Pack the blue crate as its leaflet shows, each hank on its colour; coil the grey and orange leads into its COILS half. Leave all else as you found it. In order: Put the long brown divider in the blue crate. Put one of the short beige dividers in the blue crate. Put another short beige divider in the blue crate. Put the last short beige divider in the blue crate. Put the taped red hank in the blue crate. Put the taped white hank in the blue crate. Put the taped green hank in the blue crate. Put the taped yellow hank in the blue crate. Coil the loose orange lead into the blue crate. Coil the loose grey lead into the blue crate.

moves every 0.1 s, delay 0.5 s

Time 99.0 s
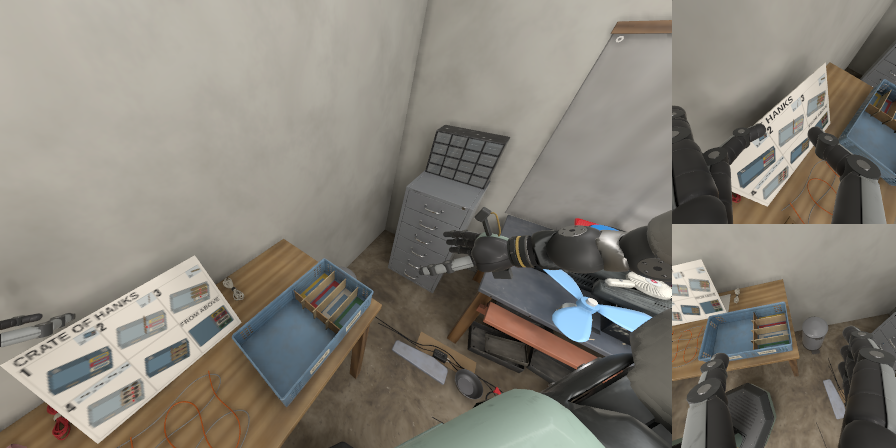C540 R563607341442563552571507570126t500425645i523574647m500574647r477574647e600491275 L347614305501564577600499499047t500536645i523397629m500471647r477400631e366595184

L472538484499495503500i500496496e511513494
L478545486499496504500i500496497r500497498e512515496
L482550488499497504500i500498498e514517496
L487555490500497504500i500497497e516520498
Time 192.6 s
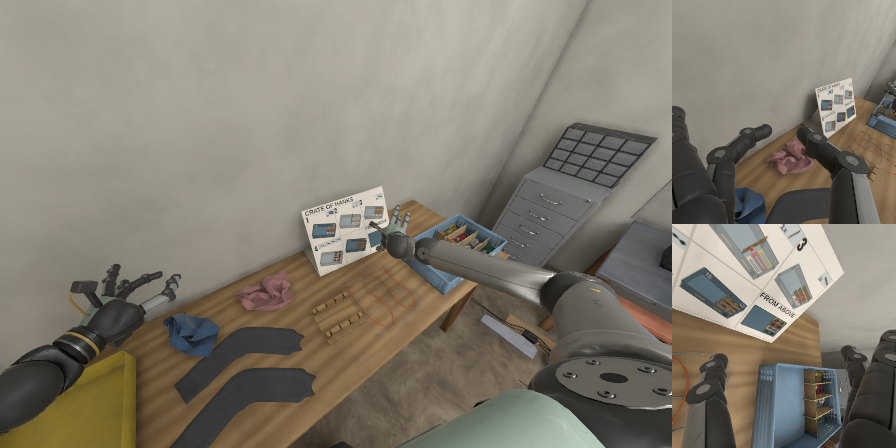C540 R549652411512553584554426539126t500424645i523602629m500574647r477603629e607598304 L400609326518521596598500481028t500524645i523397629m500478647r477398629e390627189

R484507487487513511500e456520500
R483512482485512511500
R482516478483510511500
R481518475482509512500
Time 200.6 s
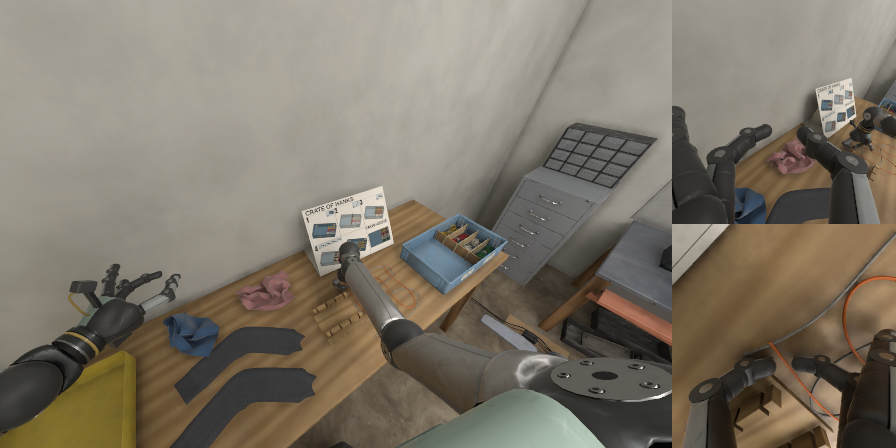C540 R511708384503600503600497497015t500483629i523600632m500516631r477602629e535629298 L401609326518521596598500481028t500524645i523397629m500478647r477398629e390627189

Rt500504501m500495500
hold
R502502499
Rt500503501m500495501
Rt500503501
Rm500495501
Rt500503500m500495500
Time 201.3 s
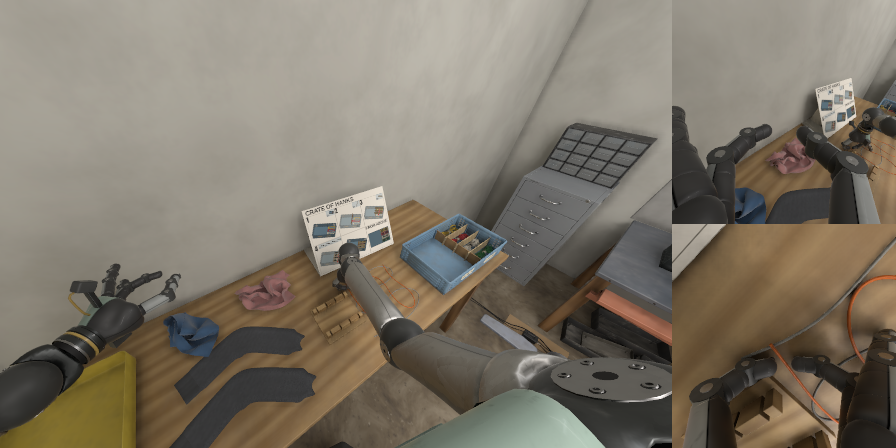C540 R511709384503600503600497497013t500484628i523599632m500514630r477603629e535629299 L401609326518521596598500481028t500524645i523397629m500478647r477398629e390627189

Rt500504500m500495500
Rm500495500
Rt500504500m500495500
Rt500500499m500498499
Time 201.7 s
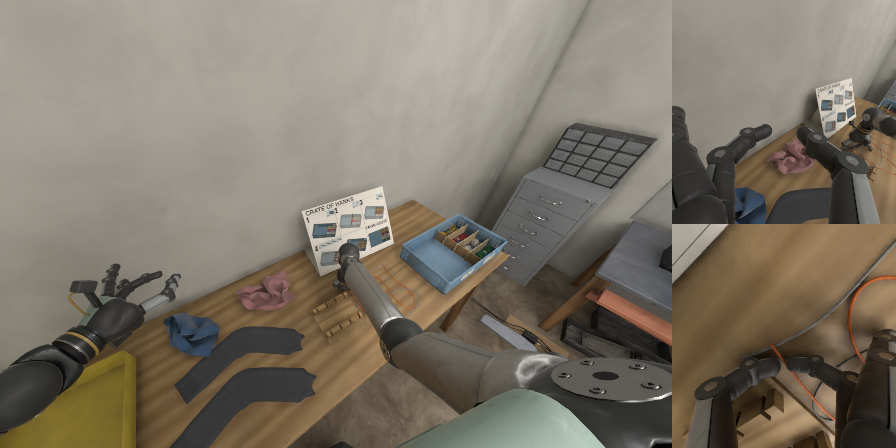C540 R511709384503600503600497497003t500488628i523599632m500509631r477603629e535629299 L401609326518521596598500481028t500524645i523397629m500478647r477398629e391627190

Rt500503498i500501499m500495497r500497503
Ri500498502m500494496r500494505
Ri500496503r500494505
Ri500495504r500494505
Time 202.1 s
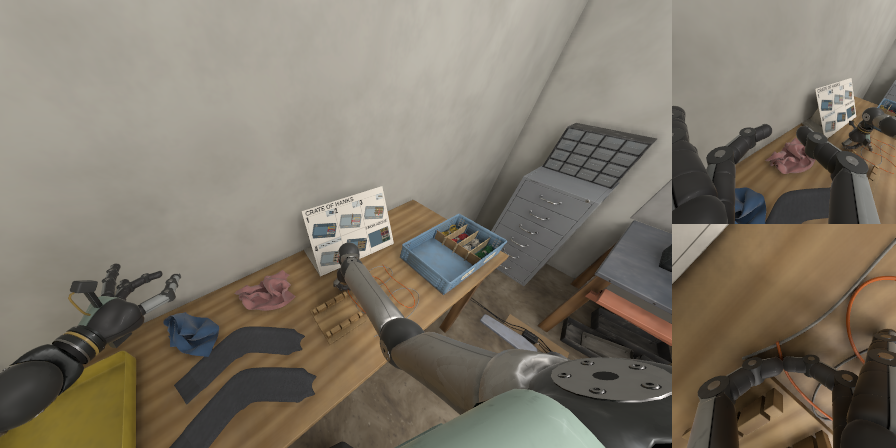C540 R511708384503600503600497497000t500490629i523599632m500505631r477603629e535629299 L401609326518521596598500481028t500524645i523397629m500478647r477398629e390627190

Rr500494505
Ri500495504r500494505
Ri500496503
Rr500494505
Rr500494505
hold
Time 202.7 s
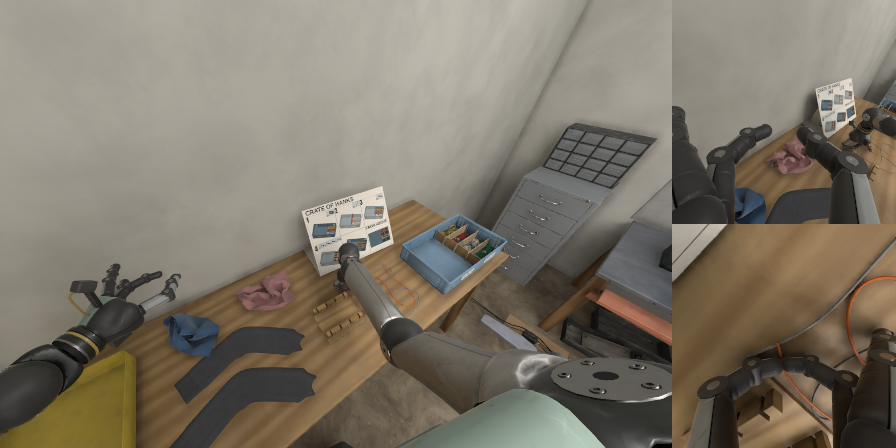C540 R511708384503600503600497497000t500490628i523596635m500505630r477601631e535629299 L401609326518521596598500481028t500524645i523397629m500478647r477398629e390627190

hold
Ri500497502r500494505
R501501498
R501497498
R500491498501500502500r500493506
R501483499503499502500r500493505
R502475499506498502500
R504465498511496502500
R506456497517494503500
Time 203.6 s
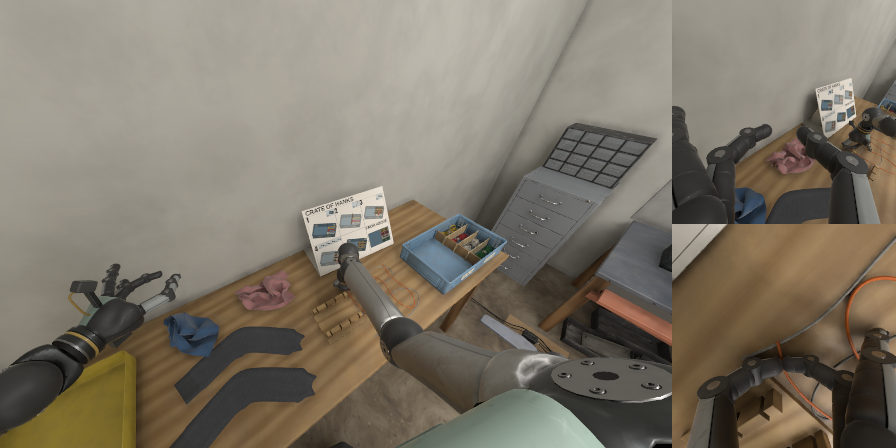C540 R511708384504600503600496497000t500490629i523593637m500505631r477600632e535629299 L401609326518521596598500481028t500524645i523397629m500478647r477398629e390627189

R510447498523493504500
R513442498529493505500r500504497
R516438498535493505500
R519439499539494505500
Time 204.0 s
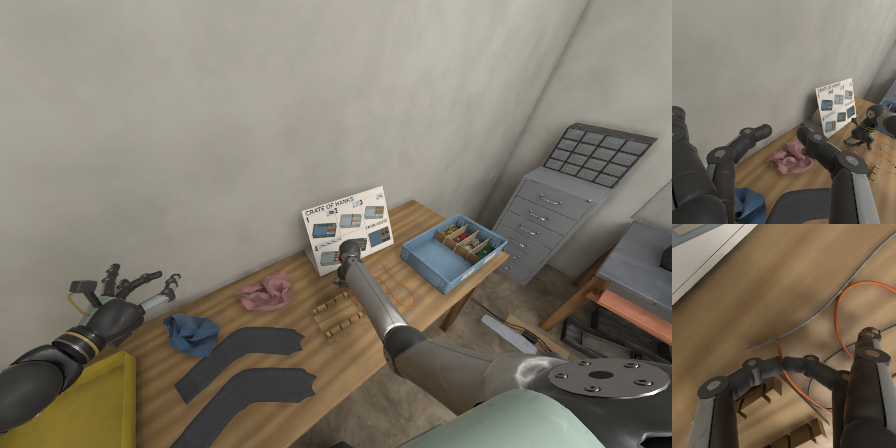C540 R511702384502600508600498498000t500490629i523588640m500505631r477589640e537632294 L401609326518521596598500481028t500524645i523397629m500478647r477398629e390627189

R514460499527497503500
R506485499
R501498502
hold
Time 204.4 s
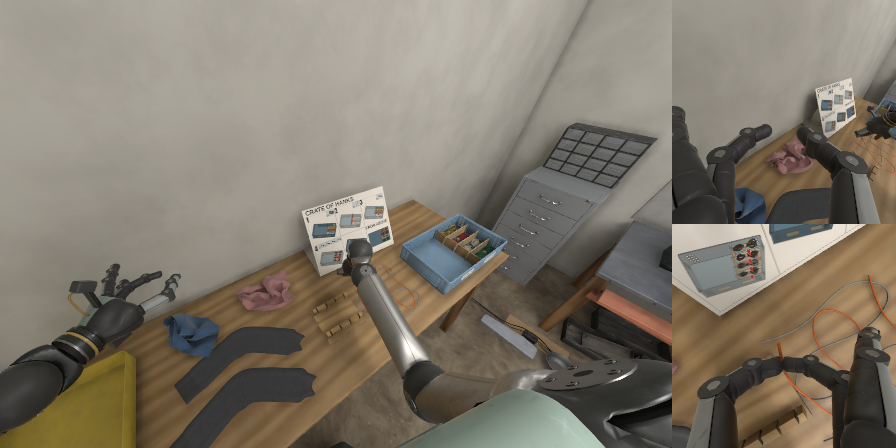C540 R514680384494592540600503508000t500490629i523588640m500505631r477587641e546641277 L401609326518521596598500481028t500524645i523397629m500478647r477398629e390627189

hold
hold
hold
R501499498
